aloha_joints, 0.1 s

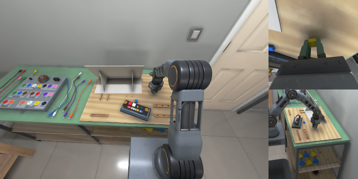R joints -4 32 103 0 45 154, 519 30 46, 0 1 -100, 49 -87 -1, 20. Torso joints 437. Base. Head 2 50. Camera 17 170 661, 64 2 -77, 4 -100 0
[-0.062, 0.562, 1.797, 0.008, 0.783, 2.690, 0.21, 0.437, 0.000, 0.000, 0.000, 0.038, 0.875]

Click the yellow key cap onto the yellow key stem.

[-0.017, 0.427, 1.979, 0.007, 0.738, 2.506, 0.00, 0.437, 0.000, 0.000, 0.000, 0.038, 0.875]
